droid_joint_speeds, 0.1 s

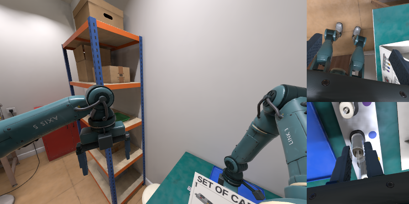R joints -37 128 -33 110 132 -16 147, 262 -510 72, 0 1 -100, -37 93 1, 21. L joints 98 4 -72 84 -83 109 -98, 414 -43 372, 0 0 -100, 0 -100 0, 110. Torso joints 453. Base. Camera 112 -43 632, 86 -45 -24, -47 -88 0

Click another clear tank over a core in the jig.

[-0.05, -0.02, 0.03, -0.03, -0.01, 0.02, 0.00, 1.00, 0.00, 0.00, 0.00, -0.01, 0.00, 0.00, 0.00, 0.00, 0.000, 0.000, 0.000, 0.00]
